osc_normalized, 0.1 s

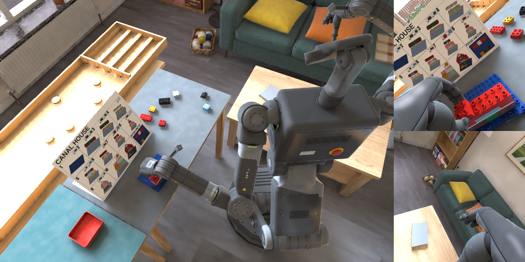R 451 -183 422, 0 0 -100, 100 0 0, 96, tips 15 -12 123, 21 106 124, 4 106 125, -13 107 122, -28 104 102. L -24 620 112, 0 0 -100, -57 -82 0, 26, tips 15 -27 124, 24 -67 125, 7 -68 125, -10 -43 56, -22 -42 51. Base. Camera -509 416 1207, 53 1 -85, -5 -100 -4

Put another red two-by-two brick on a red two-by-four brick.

[0.001, -0.003, -0.001, 0.000, 0.000, 0.000, -1.00, 0.000, 0.000, 0.000, 0.000, 0.000, 0.000, 0.000, 0.000, 0.000, 0.000, 0.000, 0.000, 0.000, 0.000, 0.000, 0.000, 0.004, -0.017, 0.000, 0.000, 0.000, 0.78, 0.000, 0.000, 0.000, 0.000, 0.000, 0.000, 0.000, 0.000, 0.000, 0.000, 0.000, 0.000, 0.000, 0.000, 0.000, 0.000, 0.000, 0.000]
